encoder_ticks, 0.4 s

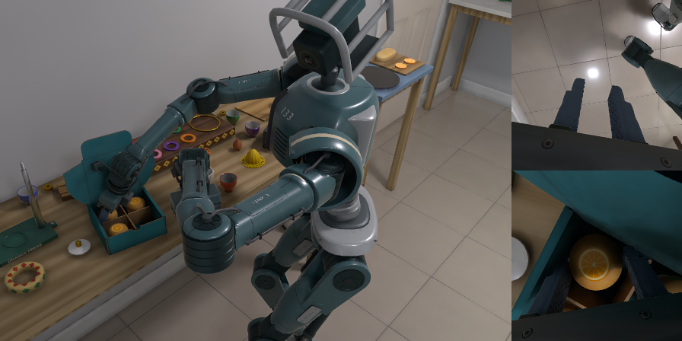R joints 82 -4 -110 51 -108 63 -103, 612 13 40, 38 -9 -92, -22 -98 0, 58. L joints 97 52 -103 133 88 -83 16, 325 177 152, 0 2 -100, -90 -44 -1, 28. Torso joints 408. Base. Camera 167 1033 980, 2 -80 -59, -100 -5 4
2978,2004,799,2623,819,2763,880,58,3150,2644,878,3558,3048,1107,2228,28,408,0,0,2048

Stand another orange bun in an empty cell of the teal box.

2987,2010,800,2640,820,2769,886,59,3150,2644,878,3559,3049,1107,2229,28,408,0,0,2048
